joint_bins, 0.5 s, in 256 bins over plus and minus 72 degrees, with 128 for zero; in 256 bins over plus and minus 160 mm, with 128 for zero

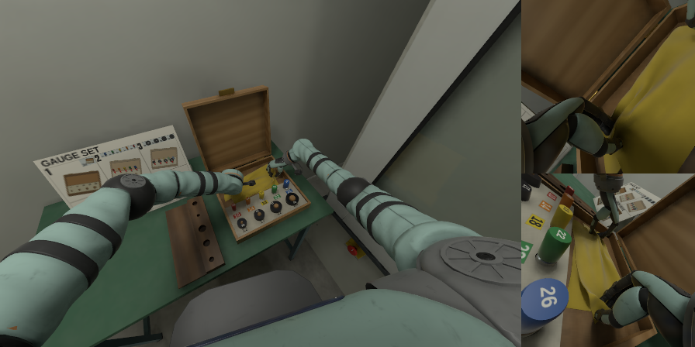R joints 45 25 -25 40 98 -69 -52, 573 -213 22, 3 4 -100, 46 89 5, 9, tips 13 28 105, 18 49 106, 4 50 106. L joints 77 8 -109 57 67 -65 125, 538 -2 22, 0 0 -100, -97 -24 -1, 14, tips 13 -25 105, 17 -51 105, 3 -51 105. Torso joints 388. Base. Head -14 49. Camera 76 -20 656, 63 -16 -76, -25 -97 0

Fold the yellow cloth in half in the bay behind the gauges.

128 128 128 129 128 128 129 0 128 131 127 128 124 127 128 125 127 128 128 128 128 128 128 128 0 129 116 123 127 137 124 129 134 126 128 128 128 128 128 128
